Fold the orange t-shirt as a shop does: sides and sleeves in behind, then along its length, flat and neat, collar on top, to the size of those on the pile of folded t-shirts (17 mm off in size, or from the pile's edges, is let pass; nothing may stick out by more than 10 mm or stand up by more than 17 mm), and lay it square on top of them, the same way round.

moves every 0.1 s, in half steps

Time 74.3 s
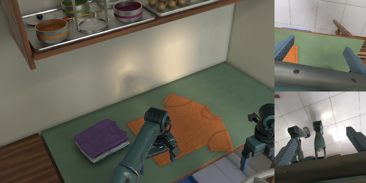C536 R596713423500600499592500540110e669670408 L509710423500600500409500459110e480667355

hold
R500500502500502500500 L500500500500498500500
R497500503500504500496 L498500500500496500496
R496502509500510500500 L494502499500490500500
R493502513500516500495 L490502500500484500495
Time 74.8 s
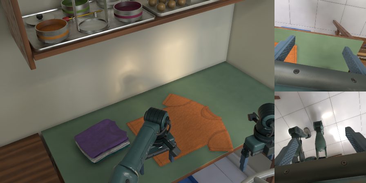C536 R596713424500600499593500537106e668670408 L508711423500600499410500456106e480667354

R489502518500522500500 L486504499500478500500
R486502523500528500495 L482504500500472500495
R483502529500534500500 L480506499500466500500
R482504531500538500495 L478506499500462500495
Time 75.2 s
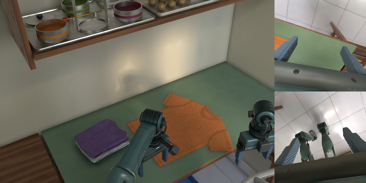C536 R593714429500600499599500517096e664669410 L505711422500600499421500439096e478667353

R482504531500538500500e476486504 L478506499500462500500
R482504531502536500494e477484502 L478504499500464500494
R482502531502538500500 L478504499500462500500
R482502531500538500495 L478506497500462500495
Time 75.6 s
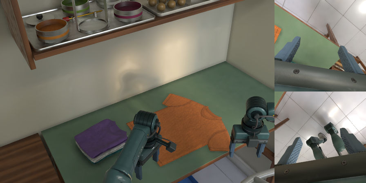C536 R589714435500600500599500489085e659666411 L500712422500600499441500419085e477667351

R482502533500538500500 L478506499500462500500
R480504530500536500495 L478506499500464500495e497494489
R482504531502536500500 L476506498500462500500
R482504531502538500494 L476506498502462500494
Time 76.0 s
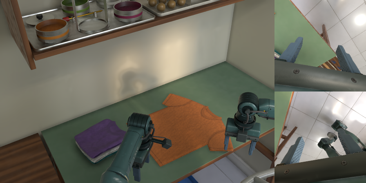C536 R585715442500600499593500463075e653665413 L495714421500600499465500406075e476666349

R482504533500538500500 L478506499500462500500
R482504533500538500495e470492505 L478504499500462500495
R482502531502536500500e470490503 L478506499500464500500
R480502530502538500494e470492503 L478506497500464500495
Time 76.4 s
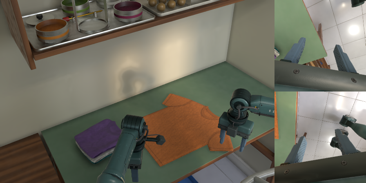C536 R581716449500600500579500438064e647663414 L490715421500600500493500400064e474666348

R480504530500538502500 L478506497500462500500
R482504531500538500496 L478504499500462500495
R484504531500536500500 L478504499500464500500
R483502529502534500497 L478506499500466500497
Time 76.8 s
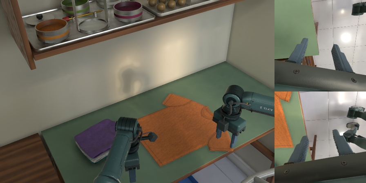C536 R577717455500600500559500419054e640663415 L486716420500600500520500402054e473666346

R485502525502530500500 L482504500502470500500
R489502520500524500500 L486502499502476500500
R492502515500518500500 L490502500500482500500e503494497
R494502509500510500500 L494504500500488500500
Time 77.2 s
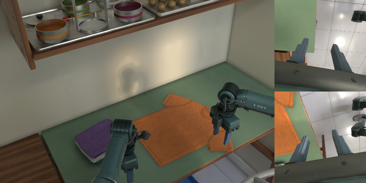C536 R574717459500600500542500409051e635664416 L482717420500600500538500408051e473666345

R497500503500504500500
R500500502500502500500 L498500500500498500500
hold
hold
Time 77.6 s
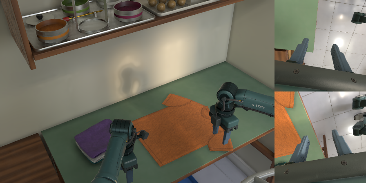C536 R573717460500600500540500409051e635664417 L482717420500600500541500409051e473665345

hold
B502499500
B506496501
B513491502
B520486503
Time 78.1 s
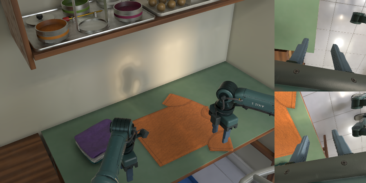C536 R573717463500600500541500409051e635664420 L482717422500600501541500409051e473665348

B527481504
B533477505
B538474506
B543471507
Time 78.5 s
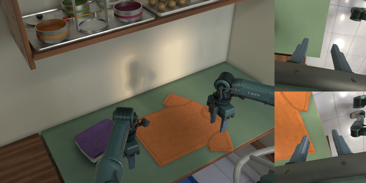C536 R575717479500600500542500409051e637664436 L484717437500600501542500409051e476665362

B546469508
L500500500 B550466508
B553464508
B555463509
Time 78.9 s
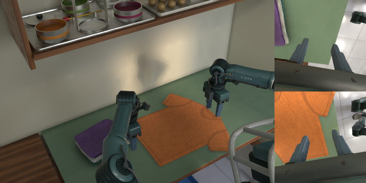C536 R575717503500600500544500410051e638664462 L486717459500600500544500410051e479665384

B556462509
B555462509
B554463509
B554463509
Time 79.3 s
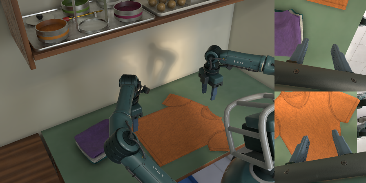C536 R576717531500600500547500412051e640664492 L487717485500600500546500411051e483665409

B552464508
B549466508
B545470507
B541473507
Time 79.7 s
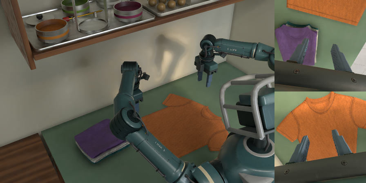C536 R575717556500600500549500413051e640664518 L488717508500600500549500413051e485665432

B535476505
B529480505
B523484504
B517488503
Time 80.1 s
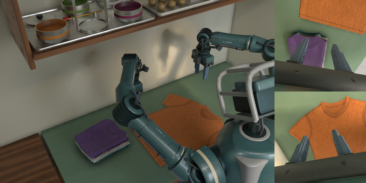C536 R574717572500600500550500413051e640664535 L488717522500600500550500413051e487665446

B511493501
hold
hold
hold
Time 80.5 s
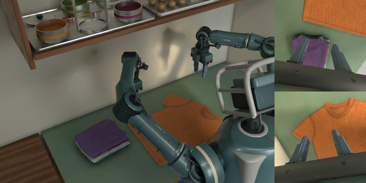C536 R574717575500600500550500413051e640664538 L488717525500600500550500413051e487665449

hold
hold
hold
hold
R500506500 L500506500
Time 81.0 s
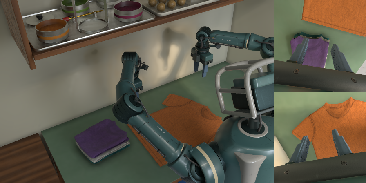C536 R574717574500600500550500413051e640664538 L488717525500600500550500413051e487665449

R500512500e506512510 L500512502
R501524502e509522515 L500524502
R501536502e509522515 L501536504
R501550502500502500500 L500550506500502500500
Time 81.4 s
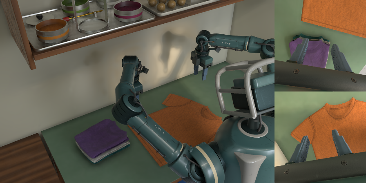C536 R574723575500600500550500413051e641667540 L488723525500600500550500413051e486667450

R501558502 L500558506
R503570503 L500570506500502500500e481534510
R503576503 L500576508e478542513
R503580503500502500500e507540522 L502582509e484540515
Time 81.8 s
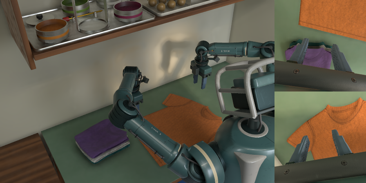C536 R575738575500600500549500413051e642672543 L488738527500600500549500413051e482674452

R503580505e507546522 L502580509500502500500e490534516
R503580505 L502578509e494532517
R501578502500502500500 L500578510500502500500e495532519
R501572502 L500574508e496530517
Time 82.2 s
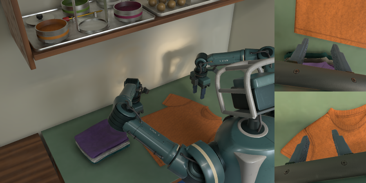C536 R576755576501600500548500412051e643681547 L488755529500600500548500412051e481681456

R501564502 L500564506
R501554502e503532511 L501552504500502500500
R501542502500502502500e507536512 L499542504e490536508
R501526502e506526508 L499528504
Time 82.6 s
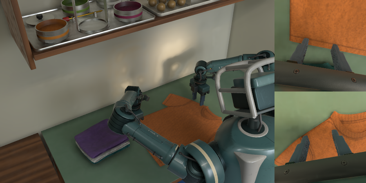C536 R576766576500600500547500412051e643687550 L488766530500600500547500412051e479687458

R502516500 L500516502
L500506502
R500502500
L500500500
hold
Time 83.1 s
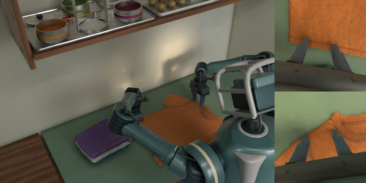C536 R576767576500600500547500412051e643689550 L488767530500600500547500412051e479689459

hold
hold
R500502500 L500502500
R500504500 L500504500
R500506500 L500508500
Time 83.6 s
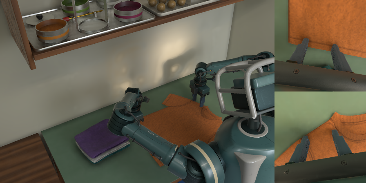C536 R576768576500600500547500412051e643689550 L488768530500600500547500412051e479689459

R500508500 L500508500
R500508500 L500508500
R500506500 L500506500
R500506500 L500506500
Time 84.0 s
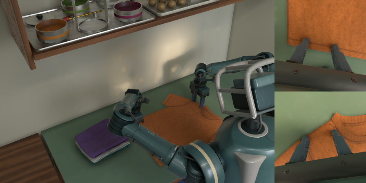C536 R576769576500600500547500412051e643690551 L488769530500600500547500412051e479690459

R500506500 L500506500500500500497
R500508500 L500506500
R500508500500500500497 L500508500500500500490
R500508500500500500509 L500508500
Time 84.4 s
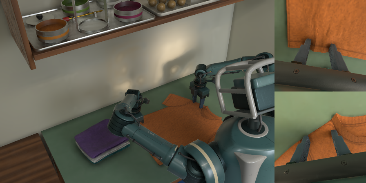C536 R576770576500600500547500412048e642690551 L488770530500600500547500412041e479691459

L500508500500500500509
hold
hold
hold
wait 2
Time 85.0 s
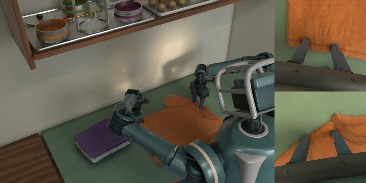C536 R576770576500600500547500412050e642690551 L488770530500600500547500412049e479691459

R500508500500500498495 L500508498500500500495
hold
hold
hold
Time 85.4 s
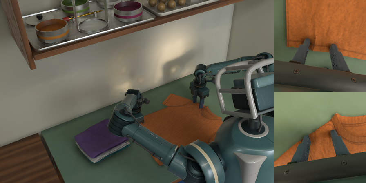C536 R576770576500600500547500412045e642690551 L488770530500600500547500412045e479691459

R500508502500500500493 L498508501500500500495
hold
R501508502500500500495 L498508501500500500493
hold
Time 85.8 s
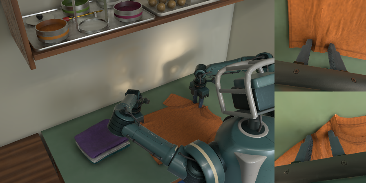C536 R576770576500600500547500412035e642690551 L488770530500600500547500412033e479691459

R501508502502500500495 L500508500500500500496
hold
R500508502500500500493 L498508501500500500493
hold
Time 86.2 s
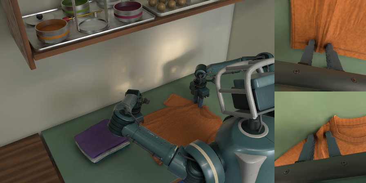C536 R576770576500600500547500412024e642690551 L488770530500600500547500412023e479691459

R500508502500500500496 L500508500500500500496
hold
R500508502500500500493 L498508500500500500495
hold
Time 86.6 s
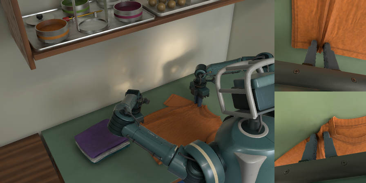C536 R576770576500600500547500412014e642690551 L488770530500600500547500412015e479691459

R500508502500500500495 L498508501500500500494
hold
L498508501500500500497
R501508502500500500497
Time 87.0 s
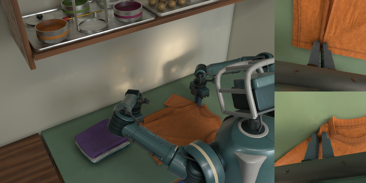C536 R576770576500600500547500412009e642690551 L488770530500600500547500412004e479691459

L500508500500500500503
R501508502500500498503
R501508502500500498495 L498508500498500500495
hold
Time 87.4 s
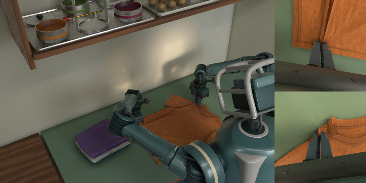C536 R576770576500600500547500412004e642690551 L488770530500600500547500412004e479691459

hold
hold
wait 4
L500508500500500500510
L500508500500500500506
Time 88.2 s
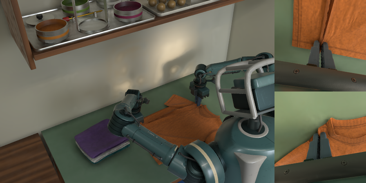C536 R576770576500600500547500412003e642690551 L488770530500600500547500412010e479691459

L498506500
hold
L498506500500500500509
hold
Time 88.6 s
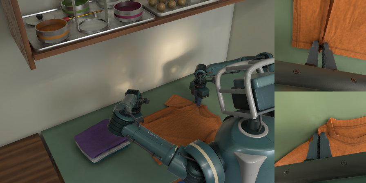C536 R576770576500600500547500412003e642690551 L488770530500600501547501412014e479691459

hold
hold
L500506500498502500509
hold
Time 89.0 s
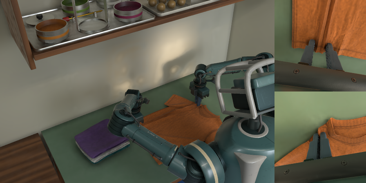C536 R576770576500600500547500412003e642690551 L488770530500600500547500412025e479691459

hold
hold
L500504498500500500508
hold
hold
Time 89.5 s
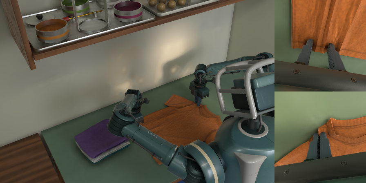C536 R576770576500600500547500412003e642690551 L488770530500600501547501412033e479691459

hold
L500504500500500500509
hold
hold
hold
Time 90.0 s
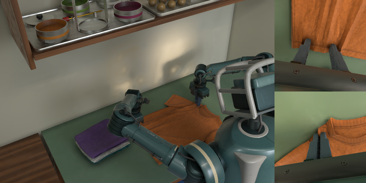C536 R576770576500600500547500412003e642690551 L488770530500600501547501412042e479691459

L500504500498500500509
hold
hold
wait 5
L500494498
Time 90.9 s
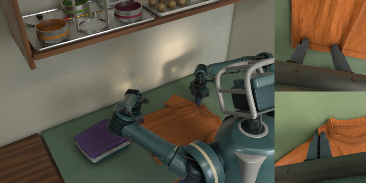C536 R576770576500600500547500412003e642690551 L488770530500600500547500412051e479691459

L500482498
L500474500500496500500
L500476502500492500500
L498486501500488500500
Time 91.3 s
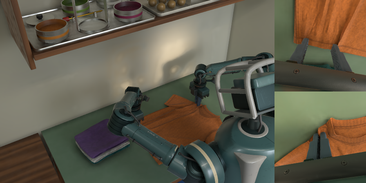C536 R576770576500600500547500412003e642690551 L488765530500600500549500413051e479689458

L498494501500482498500
L498498501499474498500
L498500501499468498497
L500500502500466498500
